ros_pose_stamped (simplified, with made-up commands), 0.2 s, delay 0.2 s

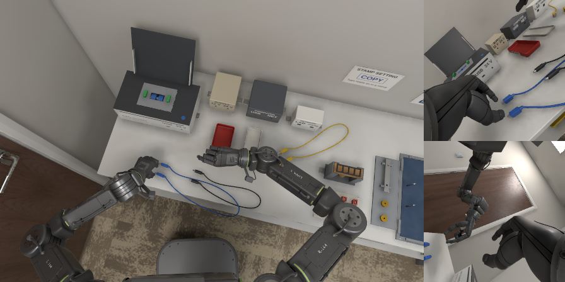R 479 -65 186, 38 78 -49, -31 61 73, 19, tips 13 17 104, 13 61 105, 5 36 62, -8 34 55, -18 33 50. L 463 118 76, 2 -8 -100, -93 37 -5, 10, tips 13 -23 105, 13 -56 106, 5 -36 63, -8 -33 55, -18 -33 50. Base. Camera 218 -74 1159, 31 -2 -95, -4 -100 1
right_pose: {position: {x: 0.4794, y: -0.0647, z: 0.1859}, orientation: {x: -0.055, y: 0.861, z: 0.439, w: 0.250}}
right_gripper: {position: 0.0188}
right_thumb: {thumb_x: 0.0128, thumb_y: 0.0175, thumb_z: 0.1043}
right_index: {index_x: 0.0127, index_y: 0.0614, index_z: 0.1051}
right_middle: {middle_x: 0.0052, middle_y: 0.0362, middle_z: 0.0623}
right_ring: {ring_x: -0.0079, ring_y: 0.0338, ring_z: 0.0550}
right_little: {little_x: -0.0178, little_y: 0.0327, little_z: 0.0501}
left_pose: {position: {x: 0.4631, y: 0.1180, z: 0.0764}, orientation: {x: 0.561, y: -0.827, z: 0.038, w: 0.013}}
left_gripper: {position: 0.0100}
left_thumb: {thumb_x: 0.0128, thumb_y: -0.0234, thumb_z: 0.1045}
left_index: {index_x: 0.0128, index_y: -0.0557, index_z: 0.1058}
left_middle: {middle_x: 0.0054, middle_y: -0.0363, middle_z: 0.0626}
left_ring: {ring_x: -0.0080, ring_y: -0.0333, ring_z: 0.0551}
left_little: {little_x: -0.0184, little_y: -0.0330, little_z: 0.0502}
base: {forward: 0.0000, left: 0.0000, turn_left: 0.000}

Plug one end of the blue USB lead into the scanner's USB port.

right_pose: {position: {x: 0.4792, y: -0.0648, z: 0.1866}, orientation: {x: -0.055, y: 0.861, z: 0.439, w: 0.251}}
right_gripper: {position: 0.0192}
right_thumb: {thumb_x: 0.0127, thumb_y: 0.0174, thumb_z: 0.1042}
right_index: {index_x: 0.0127, index_y: 0.0615, index_z: 0.1051}
right_middle: {middle_x: 0.0052, middle_y: 0.0363, middle_z: 0.0625}
right_ring: {ring_x: -0.0080, ring_y: 0.0340, ring_z: 0.0549}
right_little: {little_x: -0.0174, little_y: 0.0328, little_z: 0.0496}
left_pose: {position: {x: 0.4621, y: 0.1167, z: 0.0638}, orientation: {x: 0.561, y: -0.827, z: 0.032, w: 0.001}}
left_gripper: {position: 0.0097}
left_thumb: {thumb_x: 0.0129, thumb_y: -0.0234, thumb_z: 0.1046}
left_index: {index_x: 0.0127, index_y: -0.0558, index_z: 0.1058}
left_middle: {middle_x: 0.0054, middle_y: -0.0365, middle_z: 0.0622}
left_little: {little_x: -0.0174, little_y: -0.0329, little_z: 0.0501}
base: {forward: -0.0002, left: 0.0003, turn_left: 0.000}
